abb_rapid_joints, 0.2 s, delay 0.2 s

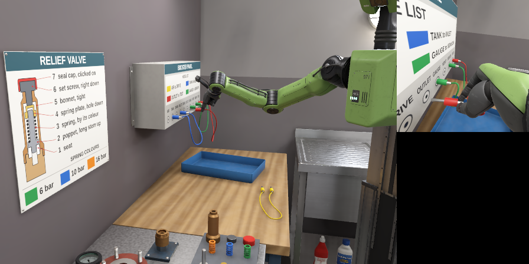R joints 21 60 93 -115 114, 422 -649 349, 26 -45 -85, -64 -74 19, 0, tips 13 36 124, 16 55 126, 7 45 65, -10 42 58. Torso joints 847. Base. Camera 1008 879 599, -34 -92 -22, -94 34 1
MoveAbsJ [21.1,60.0,93.0,-114.6,114.5], vmax, fine, tool0;
g_MoveTo 0.0;
Set_thumb [13.2,35.9,124.2];
Set_index [16.1,54.8,126.0];
Set_middle [6.9,44.9,64.9];
Set_ring [-10.1,42.2,58.0];
Set_torso [847.4];
Set_base [0.0,0.0,0.0];

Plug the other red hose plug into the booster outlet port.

MoveAbsJ [24.1,58.8,90.1,-114.7,116.4], vmax, fine, tool0;
Set_thumb [14.1,42.7,122.3];
Set_index [16.9,47.4,123.6];
Set_middle [6.9,44.9,65.0];
Set_ring [-10.0,42.1,58.1];
